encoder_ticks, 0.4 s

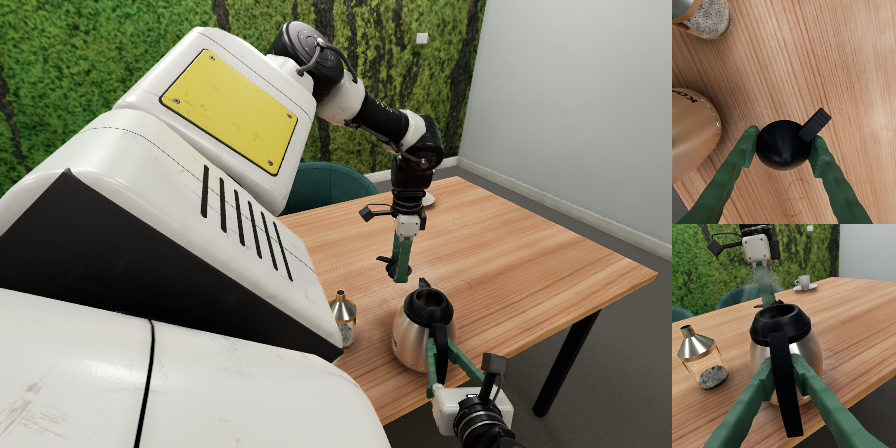R joints 90 -19 -100 66 4 -15 -118, 476 443 849, 25 94 -24, 97 -26 0, 13. L joints -17 121 14 78 -53 27 87, 517 698 837, -1 0 -100, 29 96 0, 59. Torso joints 346. Camera 173 87 1361, 25 83 -51, 96 -29 0
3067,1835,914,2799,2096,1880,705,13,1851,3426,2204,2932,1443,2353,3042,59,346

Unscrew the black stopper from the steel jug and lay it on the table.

3067,1835,914,2798,2096,1881,705,0,1736,3432,2207,2888,1556,2349,2933,49,346
